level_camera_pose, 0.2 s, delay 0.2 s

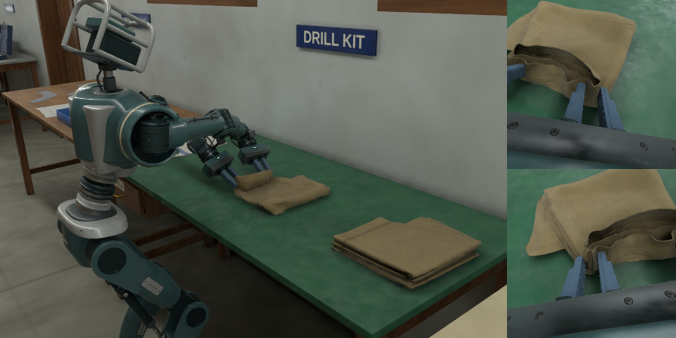R 23 680 1770, 47 59 -66, -81 -1 -59, 20. L -84 678 1687, 68 56 -46, -64 16 -75, 20. Base. Camera 1519, -1 35 94, 100 4 0
R506670693547559434419499441020 L479670672568556454436516425020 B500500500

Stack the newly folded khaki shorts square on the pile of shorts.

R503669697543567440419499441029 L475669676565564458434518427030
